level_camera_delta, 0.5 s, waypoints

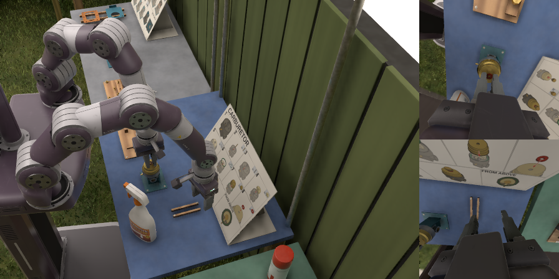R 13 1166 784, -1 100 0, 59 0 -81, 54. L -166 1177 940, 1 100 0, 93 -1 37, 14. Base. Camera 1292, 2 75 67, 100 -3 0

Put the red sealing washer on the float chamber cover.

R500500500 L500504501499500500496 B500500500
